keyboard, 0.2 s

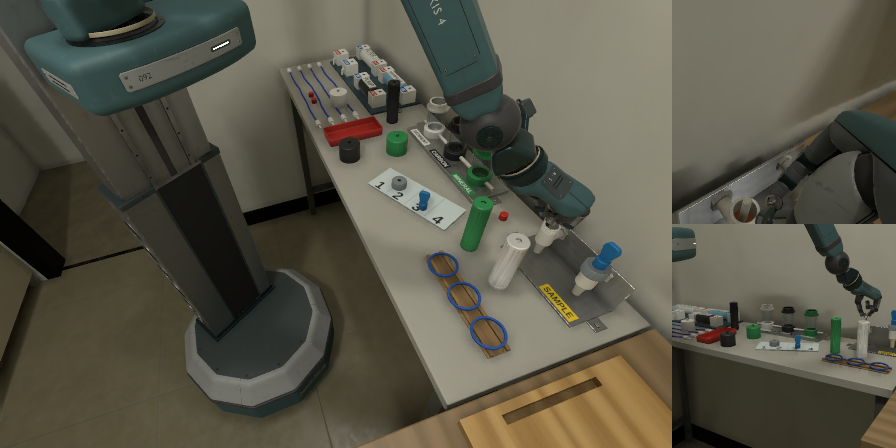R 339 440 401, 30 91 30, 70 1 -71, 4, tips 15 33 124, 16 58 126, 7 44 66. Base. Camera 576, -5 73 68, 100 7 0

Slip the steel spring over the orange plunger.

> s1 x4
